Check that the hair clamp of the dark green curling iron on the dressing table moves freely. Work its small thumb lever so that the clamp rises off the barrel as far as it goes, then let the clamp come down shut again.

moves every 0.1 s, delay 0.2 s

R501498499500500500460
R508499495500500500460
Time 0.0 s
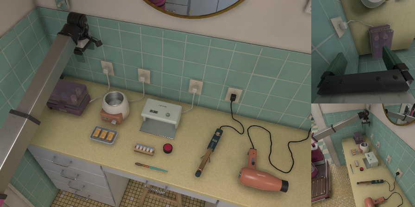C550 R411712509500600500471500404094e404670486

R519500488500501500460
R532502480500501500460
R542504475500502500460
R548505472500502500460
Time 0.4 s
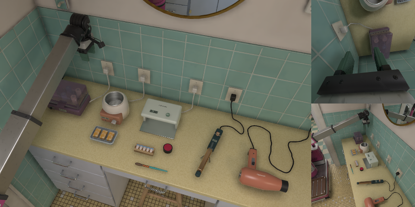C550 R418713505500600500470500405054e410671483

R550505471500502500475
R550505471500502500500
R549506471
R550506471500502500500
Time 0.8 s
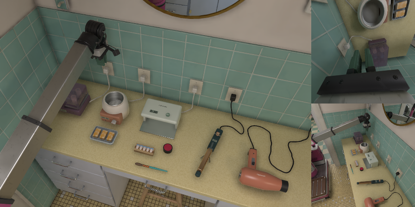C550 R437716494499600500467499405000e427673472

R549506471
R549506472500502499500
R549507471500502499500
R549507471500502500500
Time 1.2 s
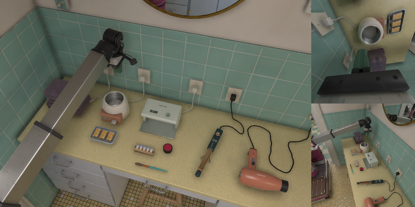C550 R457719483499600500465500406000e446676462

R549507471500502500500
R549507472500502500500
R549507472500502500500
R549508472500502500500
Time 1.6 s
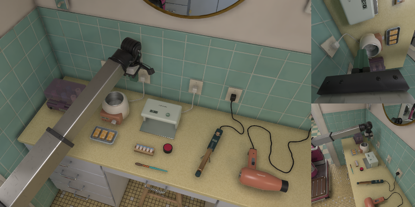C550 R477723472499600500462500407000e464680451

R549509471500502499500
R549509471500502499500
R548509471
R549510472500502500500
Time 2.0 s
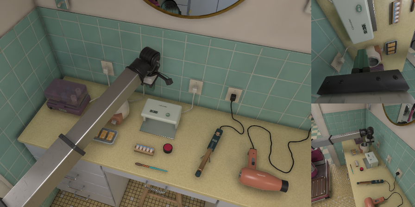C550 R497727460500600500460500408000e482684441

R548510472500502500500
R548511472500502500500
R548512471500502500500
R548513472500502499500
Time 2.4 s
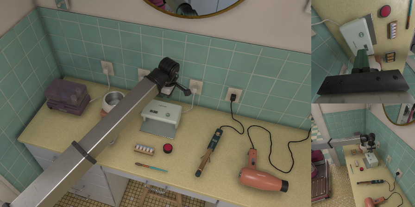C550 R514731450499600500458500409000e496687434

R548514473500502499500
R547515472500502500500
R547516473500502500500
R547518473500502500500
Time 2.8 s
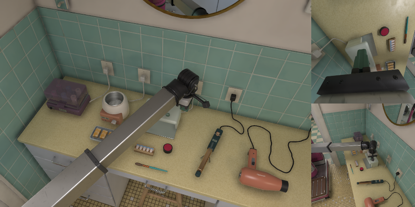C550 R534737439500600500455500411000e514692424

R546520474500502500500
R544523474
R542526475500502499500
R537530478500502499500
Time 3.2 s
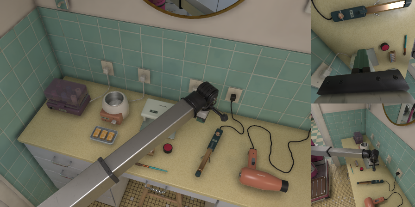C550 R555747427499600500453500412000e536702412

R531531481
R522529487500501500500
R512526492500501500500
R505518496
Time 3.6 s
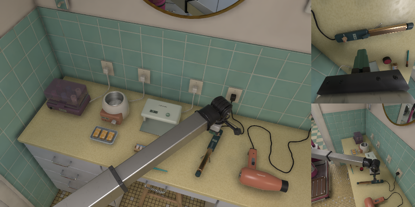C550 R568760420500600500451500413000e548713405

R502508498
hold
R500499499
hold
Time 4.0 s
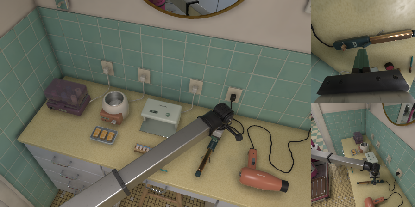C550 R570765419500600500450500413000e549718404

hold
hold
R500498499
hold
R500497498
R500496498
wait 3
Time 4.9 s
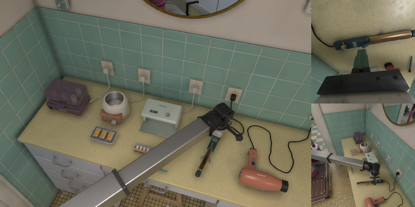C550 R569765419500600500450500413000e549718404

R498508500
R496517501
R496522501
R498518501
R500514502
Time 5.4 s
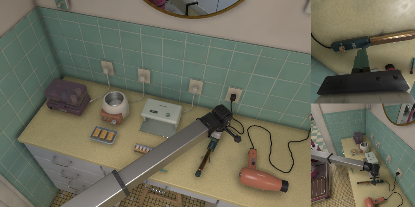C550 R568770419500600500450500413000e549721405

R502510503
R503509503
R502509502
R501507501
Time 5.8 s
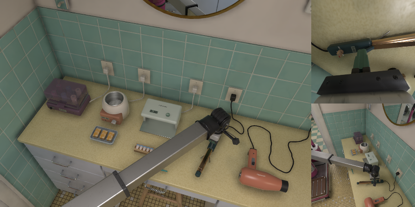C550 R569775421500600500450500413000e548727406

R500504500
R500503499
hold
hold
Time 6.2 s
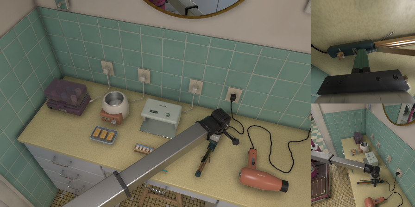C550 R569778422500600500450500413000e549730407

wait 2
R499499498
R499495498
R498492496
R498491495
R497491495
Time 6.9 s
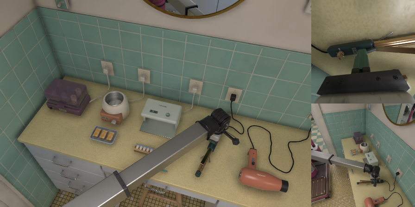C550 R569777421500600500450500413000e549729406

R498490495
R499483497
R500474498500500500540
R499462499500500500540
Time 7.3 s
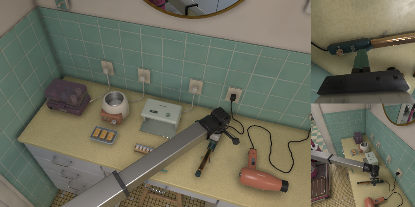C550 R568773420500600500450500413000e548726405

R499454499500500500540
R500453499500500500540
R500456499500500500540
R500466499500500500526
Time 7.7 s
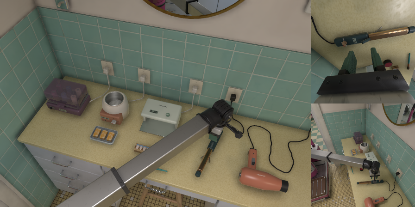C550 R568758420500600500450500413054e548714405

R500475499
R500487499
hold
hold
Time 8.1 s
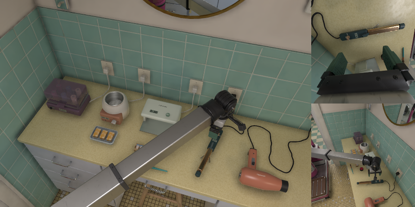C550 R568745420500600500450500413094e548700405

R500498499
R500498499
hold
hold
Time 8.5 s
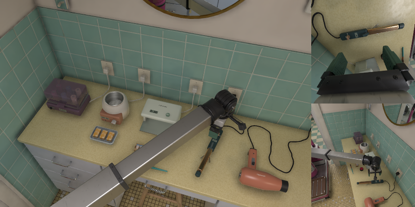C550 R568745420500600500450500413094e548700405

hold
hold
hold
hold
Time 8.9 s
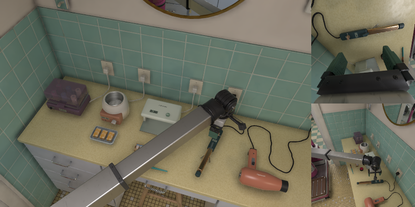C550 R568745420500600500450500413094e548700405

done
